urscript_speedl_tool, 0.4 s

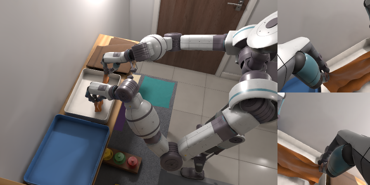R -140 1040 879, -34 94 4, -91 -34 22, 0, tips 20 44 154, 31 58 153, 5 57 152. L -188 1038 694, -32 94 11, 92 33 -22, 0, tips 22 -39 152, 30 -56 153, 6 -55 151. Base. Camera 1522, 3 82 58, 100 -4 0

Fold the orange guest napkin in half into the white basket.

speedl(in_tool([-0.001, -0.029, 0.038, 0.04, -0.01, 0.00]), a=5) # right
rq_move(255) # right
set_thumb([0.000, 0.000, 0.000]) # right
set_index([0.000, 0.000, 0.000]) # right
set_middle([0.000, 0.000, 0.000]) # right
speedl(in_tool([-0.002, 0.031, 0.039, -0.05, 0.01, -0.01]), a=5) # left
rq_move(255) # left
set_thumb([0.000, 0.000, 0.000]) # left
set_index([0.000, 0.000, 0.000]) # left
set_middle([0.000, 0.000, 0.000]) # left
set_base([0.000, 0.000, 0.000])
